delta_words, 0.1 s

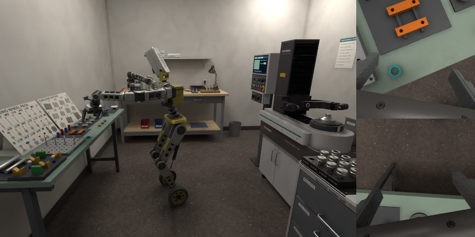R -490 314 2050, 0 100 0, 34 0 -94, 110. L -664 395 1400, -43 88 19, 53 8 85, 110. Base. Camera 501, 0 27 96, 100 0 0

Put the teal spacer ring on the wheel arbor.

R right 0 L right 12 down 30 near 81 tipaway 4 ccw 19 tipleft 1
